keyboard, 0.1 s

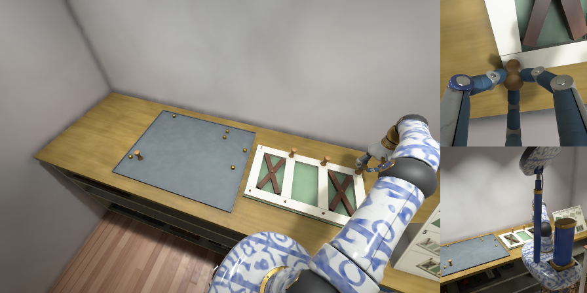R 637 686 446, -1 100 0, -50 -1 86, 22, tips 0 -19 146, 17 9 146, -16 10 146. Base. Camera 773, 0 78 63, 100 0 0

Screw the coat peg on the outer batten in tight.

> s1 e12 x15
